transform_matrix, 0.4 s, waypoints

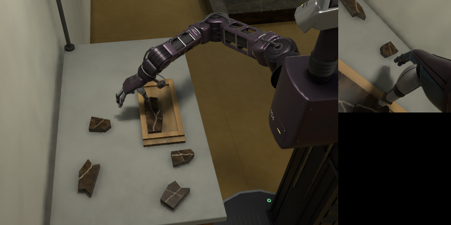R 523 -274 72, 0 0 -100, 100 5 0, 81, tips 12 -9 103, 20 88 105, 5 89 106, -8 34 55, -18 33 50. Base. Camera 516 670 1034, -9 -67 -74, -99 12 0
matrix: -0.053 0.999 0.003 0.523 0.999 0.053 -0.004 -0.274 -0.005 0.003 -1.000 0.072; gripper: 0.081; thumb: 0.012 -0.009 0.103; index: 0.020 0.088 0.105; middle: 0.005 0.089 0.106; ring: -0.008 0.034 0.055; little: -0.018 0.033 0.050
base: 0.000 0.000 0.000

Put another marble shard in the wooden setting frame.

matrix: 0.035 0.999 0.003 0.629 0.999 -0.035 0.000 -0.241 0.000 0.003 -1.000 0.065; thumb: 0.012 -0.009 0.104; index: 0.020 0.089 0.105
